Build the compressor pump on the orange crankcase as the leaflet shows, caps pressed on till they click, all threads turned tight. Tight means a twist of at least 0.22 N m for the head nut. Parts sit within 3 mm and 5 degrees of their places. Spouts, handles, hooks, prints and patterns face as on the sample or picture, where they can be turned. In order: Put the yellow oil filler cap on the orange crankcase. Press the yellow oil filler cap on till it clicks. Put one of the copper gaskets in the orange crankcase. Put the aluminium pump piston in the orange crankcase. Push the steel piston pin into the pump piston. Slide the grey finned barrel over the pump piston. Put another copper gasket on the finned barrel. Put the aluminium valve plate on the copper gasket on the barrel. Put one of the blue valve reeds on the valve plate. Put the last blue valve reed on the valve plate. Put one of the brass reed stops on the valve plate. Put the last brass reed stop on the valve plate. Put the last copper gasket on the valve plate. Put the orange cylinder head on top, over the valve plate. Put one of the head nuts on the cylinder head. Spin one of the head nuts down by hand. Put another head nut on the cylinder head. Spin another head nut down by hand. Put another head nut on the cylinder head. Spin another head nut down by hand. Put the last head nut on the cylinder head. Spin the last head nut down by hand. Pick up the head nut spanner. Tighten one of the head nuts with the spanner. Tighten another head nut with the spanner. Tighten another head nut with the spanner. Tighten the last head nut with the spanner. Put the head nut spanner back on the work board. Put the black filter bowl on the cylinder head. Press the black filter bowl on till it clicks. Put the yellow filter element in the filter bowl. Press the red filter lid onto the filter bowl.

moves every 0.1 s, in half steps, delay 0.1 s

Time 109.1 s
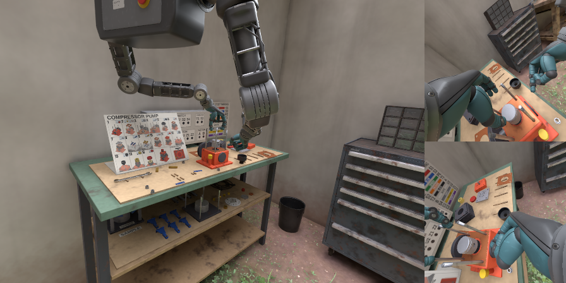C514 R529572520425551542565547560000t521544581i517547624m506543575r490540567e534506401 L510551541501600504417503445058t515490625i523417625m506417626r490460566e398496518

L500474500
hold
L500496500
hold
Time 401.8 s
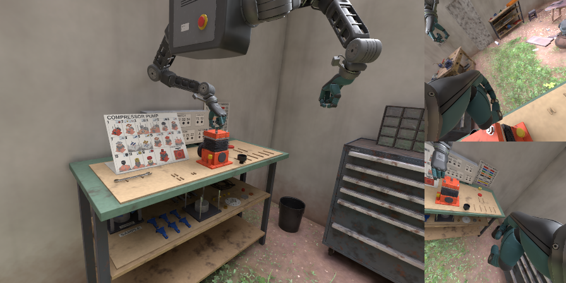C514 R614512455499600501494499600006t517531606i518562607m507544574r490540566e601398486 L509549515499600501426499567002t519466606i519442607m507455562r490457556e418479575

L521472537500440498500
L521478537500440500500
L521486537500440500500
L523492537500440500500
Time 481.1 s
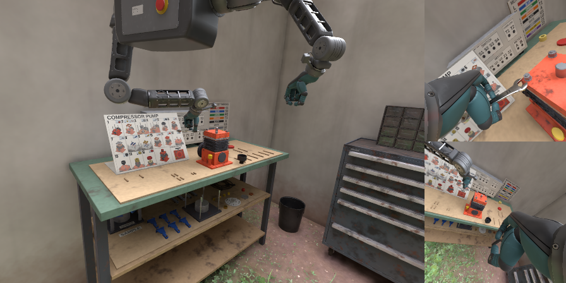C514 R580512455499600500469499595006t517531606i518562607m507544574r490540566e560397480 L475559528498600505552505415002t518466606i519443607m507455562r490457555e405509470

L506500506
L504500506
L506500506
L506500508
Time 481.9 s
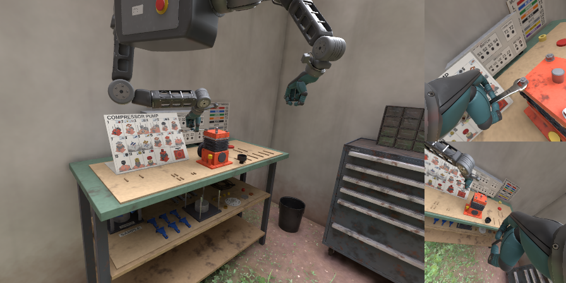C514 R580512455499600500469499595006t517531606i518562607m507544574r490540566e560397480 L478559530498600504553504415002t518466606i519443607m507455562r490457555e408509471

L502500502
hold
hold
hold
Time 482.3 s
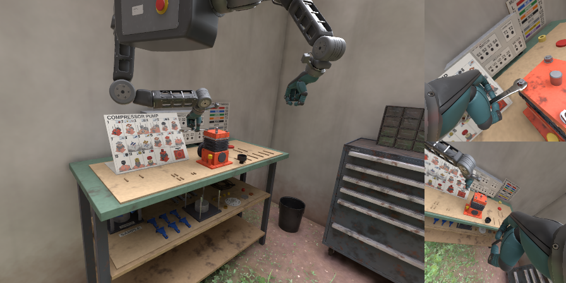C514 R580512455499600500469499595006t517531606i518562607m507544574r490540566e560397480 L478559531498600504553504415002t518466606i519443607m507455562r490457555e408509471

L496500510500516500500
L492500518500530500500
L487498526500540500500e441498544
L489500524500540500500e439494550
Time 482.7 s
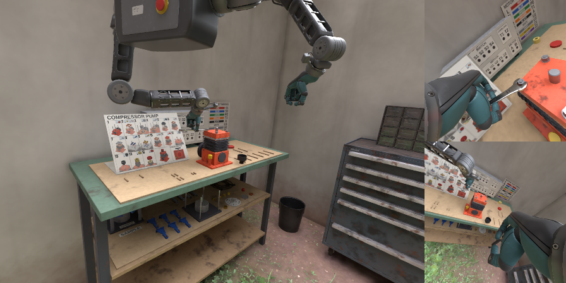C514 R580512455499600500469499595006t517531606i518562607m507544574r490540566e560397480 L478559533499600504544504410002t518466606i519443607m507455562r490457555e405509473

L489500528500540500500e443492547
L493500526500540500500e449490539
L493498528500540500500e453488539
L495498528500536500500e457486539
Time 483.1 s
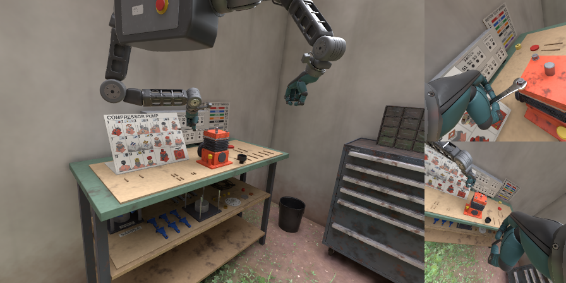C514 R580512454499600500469499595006t517531606i518562607m507544574r490540566e560398480 L476559538500600504517504402002t518466606i519443607m507455562r490457555e393508483

L497498520500524498500
hold
hold
hold
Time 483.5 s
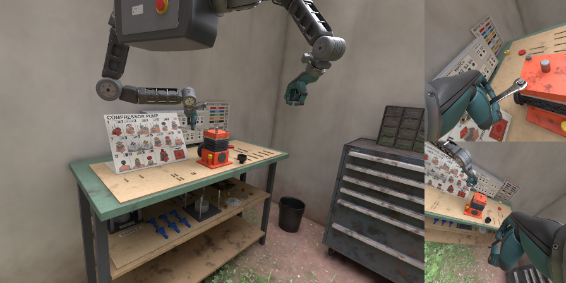C514 R580512455499600500469499595006t517531606i518562607m507544574r490540566e560397480 L476559541501600504499504400002t518466606i519443607m507455562r490457555e387506488

L500500510500510500500
L500500518500524500500
L499498526500530500500
L501498524500530500500
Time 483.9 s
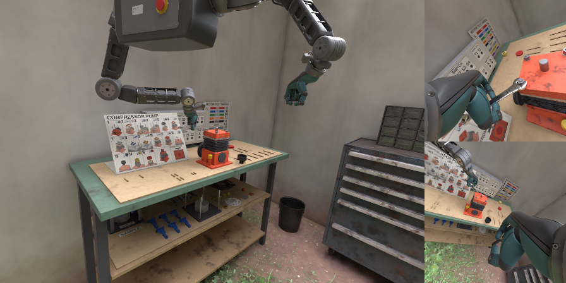C514 R580512454499600500469499595006t517531606i518562607m507544574r490540566e560397480 L476559543501600504489504401002t518466606i519443607m507455562r490457555e384504492

L503498524500530500500
L505498526500532500500
L507498526500532498500
L507498524500530498500
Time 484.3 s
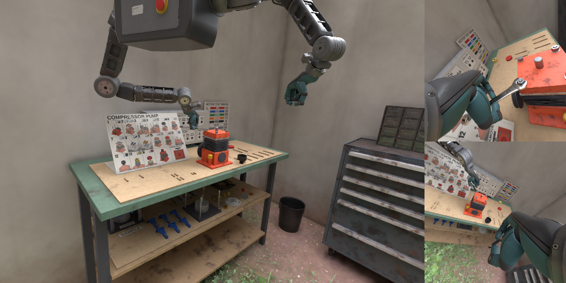C514 R580512454499600500469499595006t517531606i518562607m507544574r490540566e560397480 L477559547501600503471504404002t518466606i519443607m507455562r490457555e381502497

L504498516500518500500
L502498510
hold
hold
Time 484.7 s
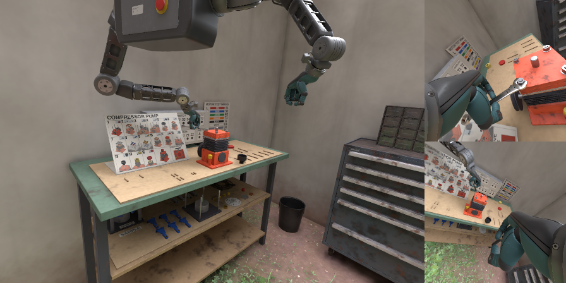C514 R580512454499600500469500595006t517531606i518562607m507544574r490540566e560397480 L477559549502600503458504409002t518466606i519443607m507455562r490457555e378500502

L504498510500510498500
L508498516500518498500
L509498520500524500500
L510498518500522500500
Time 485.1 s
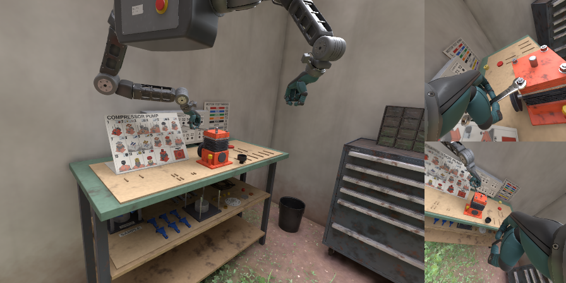C514 R580512454499600500469500595006t517531606i518562607m507544574r490540566e560397480 L478559551503600503451504413002t518466606i519443607m507455562r490457555e377498506

L506496514500514500500
L504496510
hold
hold
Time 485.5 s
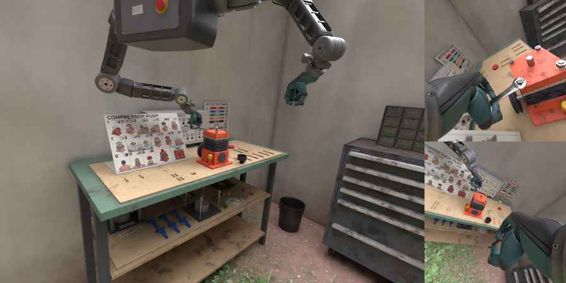C514 R580512454499600500469500595006t517531606i518562607m507544574r490540566e560397480 L479559552502600502443503418002t518466606i519443607m507455562r490457555e376497508

L500498500502490498500
L494498496502480498500e505510480
L488498494500480500500
L482498500500486500500
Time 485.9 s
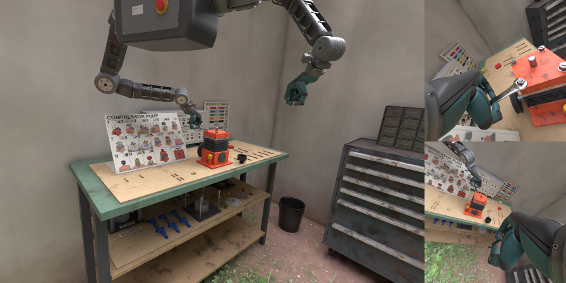C514 R580512454499600500469500595006t517531606i518562607m507544574r490540566e560398480 L478559551503600504450505413002t518466606i519443607m507455562r490457555e377498506

L476498501
L474498503
L484496506
L494498502
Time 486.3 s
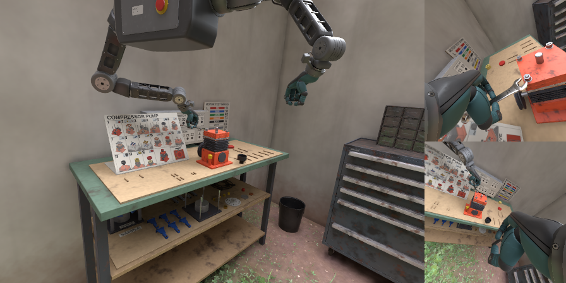C514 R580512455499600500469499595006t517531606i518562607m507544574r490540566e560397480 L474558552503600504454505411002t518466606i519443607m507455562r490457555e374497505

L500500500498500502500
hold
L500500500500500500500
hold
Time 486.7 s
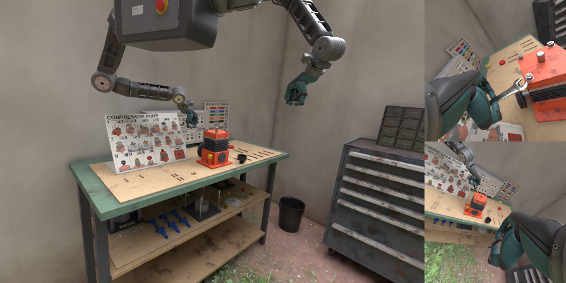C514 R580512455499600500469499595006t517531606i518562607m507544574r490540566e560398480 L473558552502600503454504411002t518466606i519443607m507455562r490457555e373496505

hold
L506484508500502500500
L514468516
L523448533500506500500
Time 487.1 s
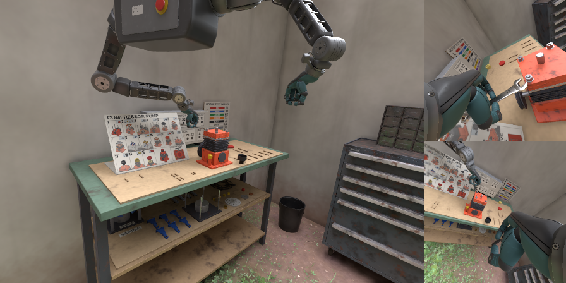C514 R580512454499600500469500595006t517531606i518562607m507544574r490540566e560398480 L474556553502600503453504412002t518466606i519443607m507455562r490457555e373496505

L535444541500508500500
L549476551500512500500
L561520554498514500500
L559550550498514500500
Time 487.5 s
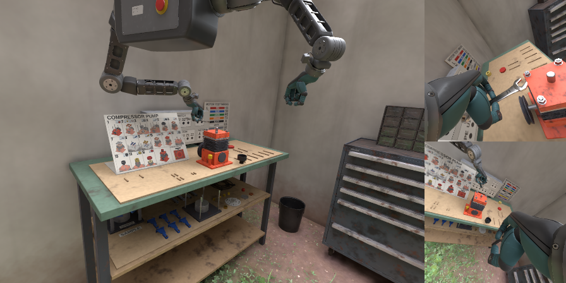C514 R580512455499600500469499595006t517531606i518562607m507544574r490540566e560397480 L482550562502600503448504415002t518466606i519443607m507455562r490457555e379497512

L547554541498512498500
L527538523
hold
hold
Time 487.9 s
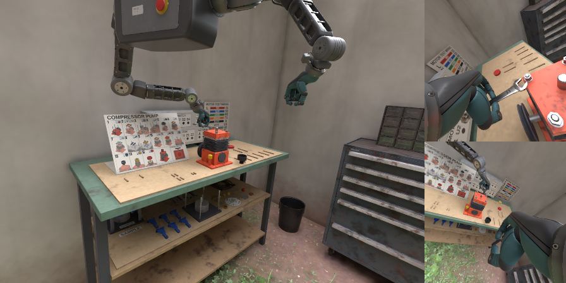C514 R580512455499600500469500595006t517531606i518562607m507544574r490540566e560397480 L490558568503600501442503419002t518466606i519443607m507455562r490457555e389499517

hold
L498500498502498500500
L498500496502494500500e500500496
L502500494502494500500e502502496
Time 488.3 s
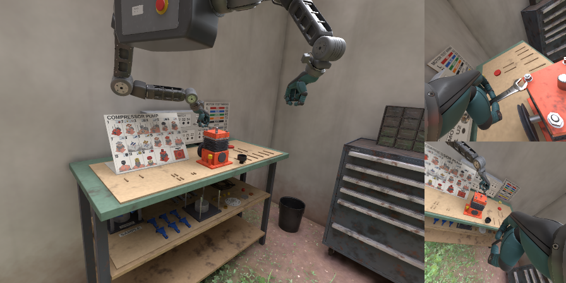C514 R580512455499600500469499595006t517531606i518562607m507544574r490540566e560397480 L490558568503600502443503418002t518466606i519443607m507455562r490457555e389499517

L506500496
L508500496
L508500496
L510498498
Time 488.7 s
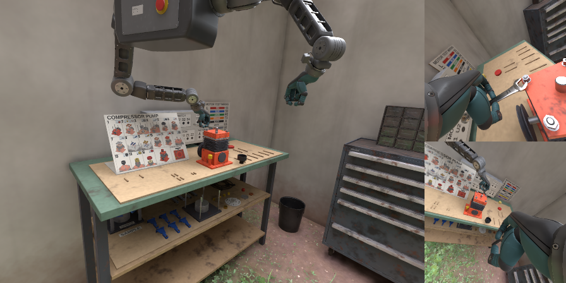C514 R580512455499600500469499595006t517531606i518562607m507544574r490540566e560398480 L491559567503600503445504417002t518466606i519443607m507455562r490457555e390500516

L510500496
L512500496
L510500496
hold
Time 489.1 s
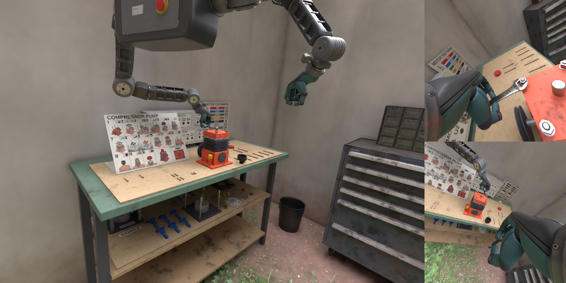C514 R580512455499600500469499595006t517531606i518562607m507544574r490540566e560397480 L493559566503600503445504417002t518466606i519443607m507455562r490457555e392501516

hold
L500500498
hold
hold
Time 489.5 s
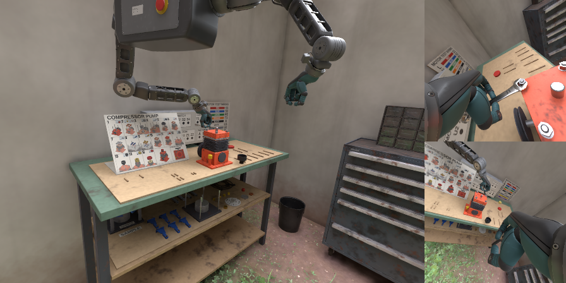C514 R580512455499600500469499595006t517531606i518562607m507544574r490540566e560397480 L494559566503600503445504417002t518466606i519443607m507455562r490457555e392501516

hold
L506500508500514500500
L514500516500530500500
L517498524500538500500
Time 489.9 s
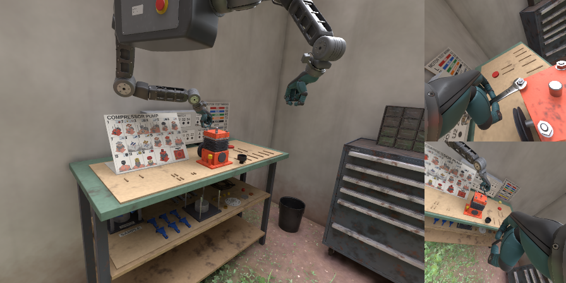C514 R580512455499600500469499595006t517531606i518562607m507544574r490540566e560397480 L495559568503600502437504423002t518466606i519443607m507455562r490457555e392499519

L517498522500540500500
L518498518500540500500
L520498517500540500500
L522498517500540500500
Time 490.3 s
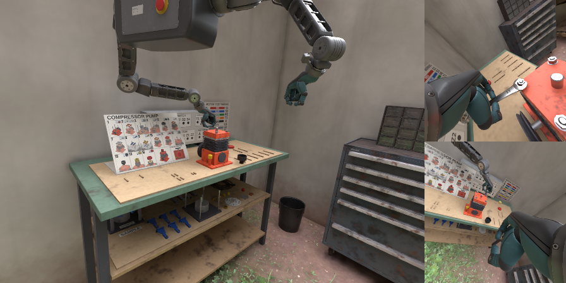C514 R580512455499600500469499595006t517531606i518562607m507544574r490540566e560397480 L499558571503600501420503440002t518466606i519443607m507455562r490457555e393495526

L522498515498538498500
L514498510498524498500
hold
hold
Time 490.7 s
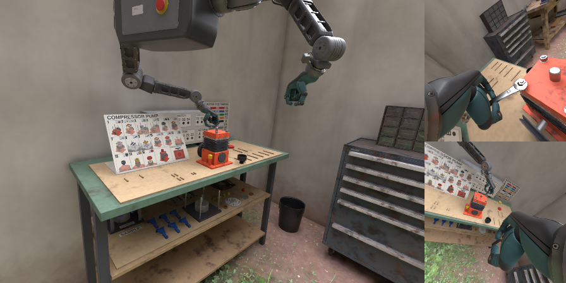C514 R580512455499600500469499595006t517531606i518562607m507544574r490540566e560397480 L502558573504600500409504459002t518466606i519443607m507455562r490457555e395490534

hold
L508500504500514500500
L518500506500528500500
L524498509500534500500
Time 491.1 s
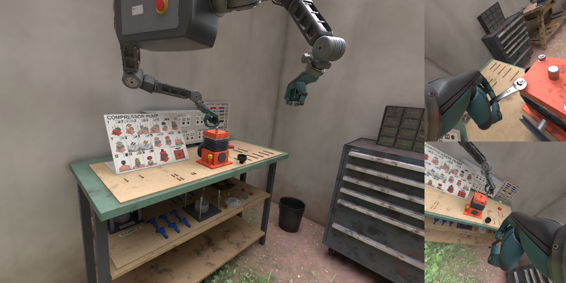C514 R580512454499600500469500595006t517531606i518562607m507544574r490540566e560397480 L503558573504600500407504465002t518466606i519443607m507455562r490457555e396490535

L524500507500534500500
L522500505500534500500
L524498505500534500500
L524498503500534500500
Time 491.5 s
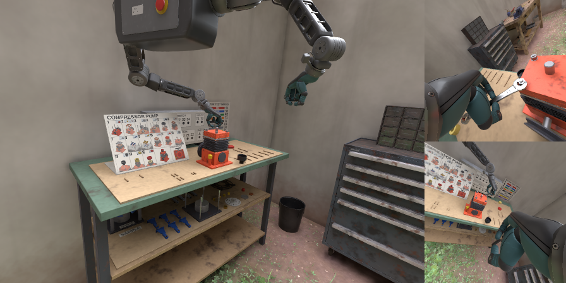C514 R580512455499600500469499595006t517531606i518562607m507544574r490540566e560397480 L508559574504600499401503488002t518466606i519443607m507455562r490457555e402486541

L524498501500532500500
L516498500500522500500
L508498500
hold
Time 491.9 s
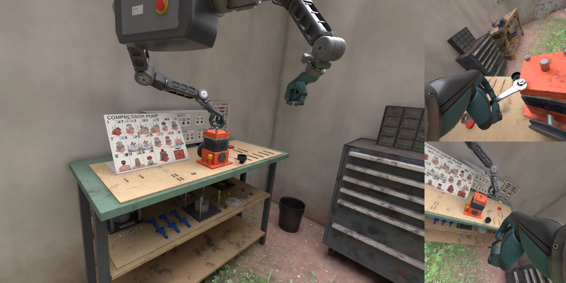C514 R580512455499600500469499595006t517531606i518562607m507544574r490540566e560397480 L511558575503600498400503507002t518466606i519443607m507455562r490457555e409485543

hold
L510498498500512500500
L518500498500524500500
L524498497500532500500
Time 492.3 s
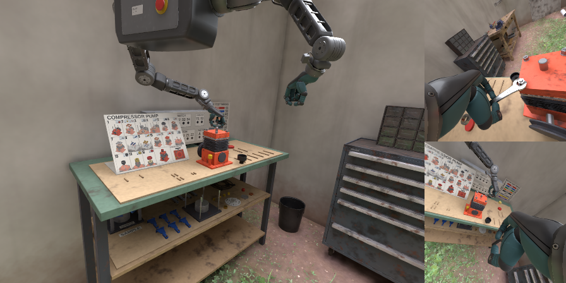C514 R580512455499600500469499595006t517531606i518562607m507544574r490540566e560397480 L513558574503600498401503514002t518466606i519443607m507455562r490457555e412484544

L524498495500532500500
L524498495500532500500
L524498493500532500500
L524498491500532500500
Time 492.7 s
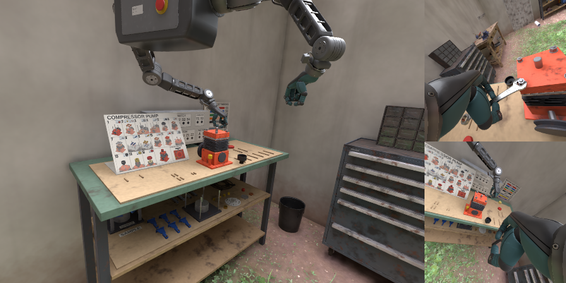C514 R580512455499600500469499595006t517531606i518562607m507544574r490540566e560397480 L517558573503600497407503536002t518466606i519443607m507455562r490457555e421483544

L522498491500530500500
L516498492500520500500
Li501506497
L506498496
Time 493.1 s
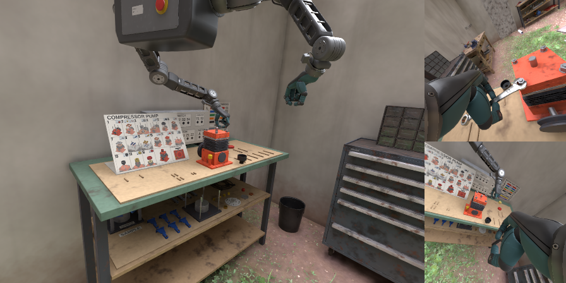C514 R580512455499600500469499595006t517531606i518562607m507544574r490540566e560397481 L519558572502600497413504549002t518466606i519443607m507455562r490457555e427482544

hold
L504498496498498500500
L498498500500490500500e484498506
L494500504500482500500
L494500510500482500500
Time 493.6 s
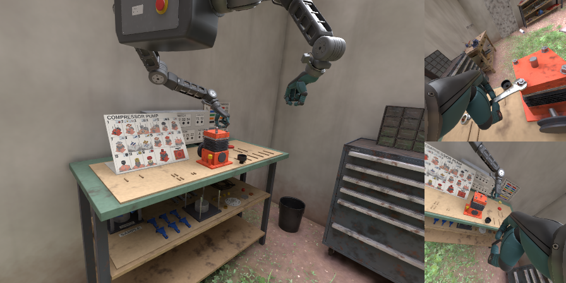C514 R580512455499600500469499595006t517531606i518562607m507544574r490540566e560397480 L519558572503600497411504545002t518466606i519443607m507455562r490457555e426482544

L496500516500488500500
L499498524
L501496526
L504496518
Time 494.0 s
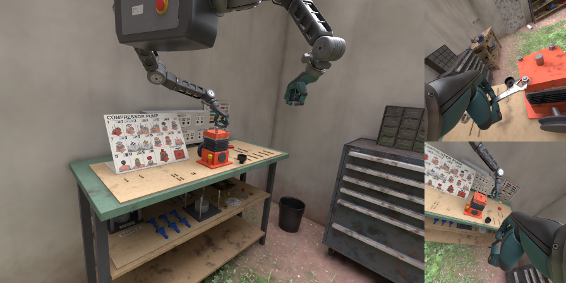C514 R580512455499600500469499595006t517531606i518562607m507544574r490540566e560397480 L518558576503600497408504539002t518466606i518443607m507455562r490457555e424482545

hold
hold
hold
L492482496500494502500
L484462490500490502500
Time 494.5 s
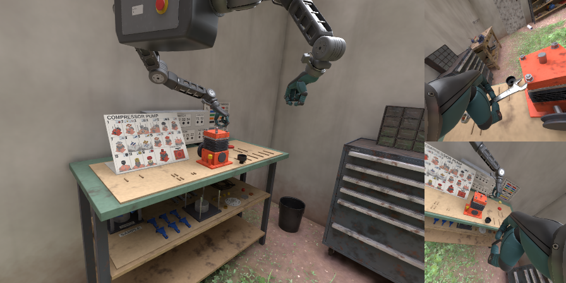C514 R580512455499600500469499595006t517531606i518562607m507544574r490540566e560397480 L519558577503600497408504539002t518466606i518443607m507455562r490457555e425481546

L473444479500482500500
L465438467500474500500
L451450451500464500500
L444468441498458500500
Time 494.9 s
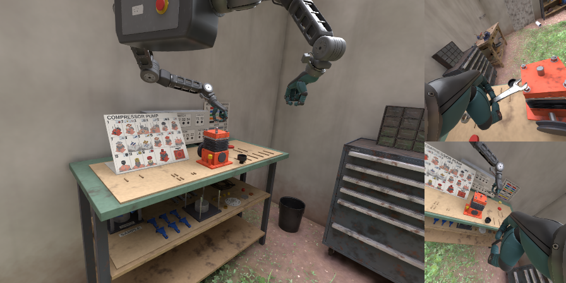C514 R580512455499600500469499595006t517531606i518562607m507544574r490540566e560397480 L514548574503600498404503527002t518466606i518443607m507455562r490457555e412480547

L440486432498454500500
L440492432498452498500
L438498430498450498500
L438504430498450500500
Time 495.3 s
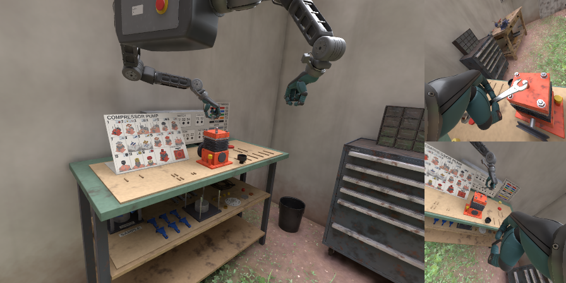C514 R580512455499600500469499595006t517531606i518562607m507544574r490540566e560397480 L502543562503600499400503496002t518466606i518443607m507455562r490457555e390480543

L438508430500450500500
L440510432500450500500
L440516434500450500500
L442522438500452500500
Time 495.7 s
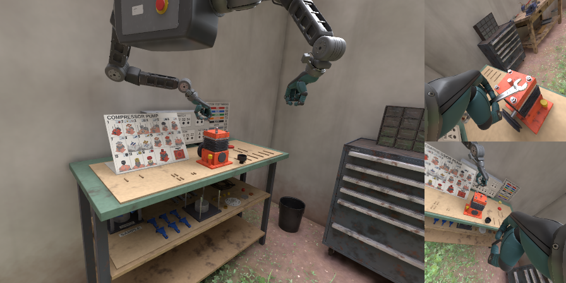C514 R580512455499600500469499595006t517531606i518562607m507544574r490540566e560397480 L489545548504600500408504462002t518466606i518443607m507455562r490457555e375483531

L442530438500454500500
L442536440502456500500e464518423
L444542441502456500500e470518421
L444546441502454500500e476518417
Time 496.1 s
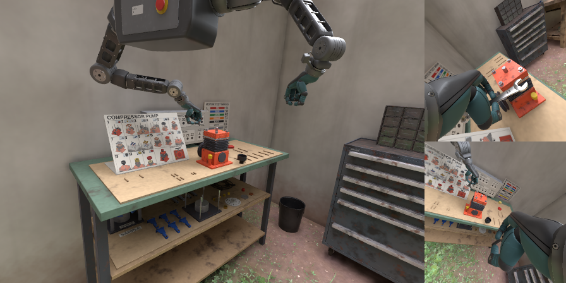C514 R580512455499600500469499595006t517531606i518562607m507544574r490540566e560398480 L475551534504600502427505431002t518466606i518443607m507455562r490457555e364488512

L446546441500454500500e480516413
L446546441500456500500
L445546443500458500500
L444546441502458500500
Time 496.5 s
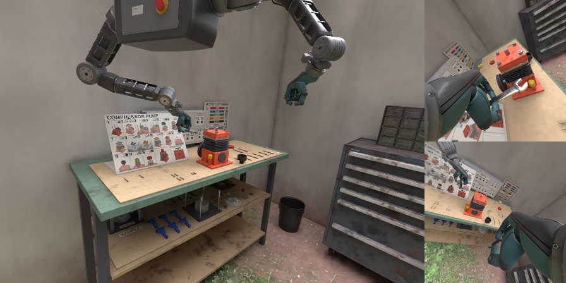C514 R580512455499600500469499595006t517531606i518562607m507544574r490540566e560397480 L465560523504600504449505414002t518466606i518443607m507455562r490457555e362490499

L444546441502456502500
L444546439500454502500e502502426
L446546441500456500500e504500434
L445544443502458500500e506498436
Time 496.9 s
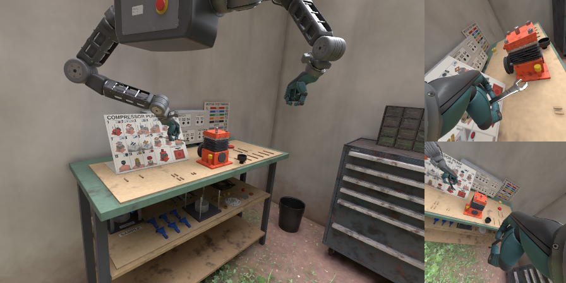C514 R580512454499600500469500595006t517531606i518562607m507544574r490540566e560397480 L453569511502600505478505403002t518466606i518443607m507455562r490457555e360490482

L446546439500458500500e510498436
L446546439500458500500e512498438
L444546441500456500500e516498440
L444544441500454502500e520498442
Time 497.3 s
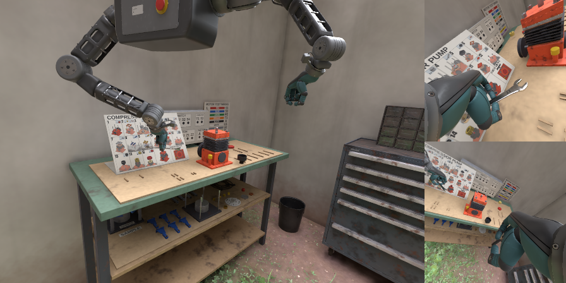C514 R580512455499600500469499595006t517531606i518562607m507544574r490540566e560398480 L440580497501600507511506401002t518466606i518443607m507455562r490457555e363490466

L445544443500454500500
L445546443500456500500
L446548441500458500500
L447548443500458502500
